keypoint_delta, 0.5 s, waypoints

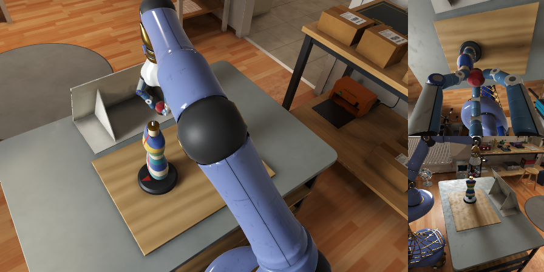R -77 556 601, -1 100 1, 100 1 -6, 28, tips 0 -22 146, 19 11 146, -19 11 146. Base. Camera 861, 5 74 67, 100 -6 0

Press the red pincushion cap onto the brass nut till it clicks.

R479496470516499497487499499t500511496i485492493m514492493 B500500500
